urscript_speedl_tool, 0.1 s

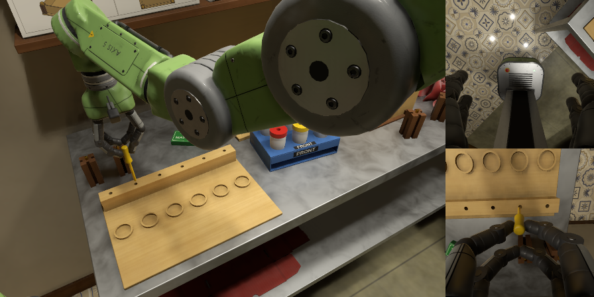R -240 411 527, 0 100 0, -89 0 -45, 8, tips 18 -12 146, 18 12 146, -18 5 143, -18 -6 143. L -200 335 69, 0 100 0, 39 0 92, 126, tips 18 74 147, 18 -74 147, -18 -74 147, -18 74 147. Base. Camera 554, -4 63 77, 100 6 0

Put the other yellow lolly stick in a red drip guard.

speedl(in_tool([0.031, -0.168, -0.145, 0.01, -0.02, 0.09]), a=5) # right
rq_move(255) # right
set_thumb([0.000, 0.000, 0.000]) # right
set_index([0.000, 0.000, 0.000]) # right
set_middle([0.000, 0.016, 0.018]) # right
set_ring([0.000, -0.010, 0.010]) # right
speedl(in_tool([0.000, 0.000, 0.000, 0.00, 0.00, 0.00]), a=5) # left
rq_move(0) # left
set_thumb([0.000, 0.000, 0.000]) # left
set_index([0.000, 0.000, 0.000]) # left
set_middle([0.000, 0.000, 0.000]) # left
set_ring([0.000, 0.000, 0.000]) # left
set_base([0.000, 0.000, 0.00])
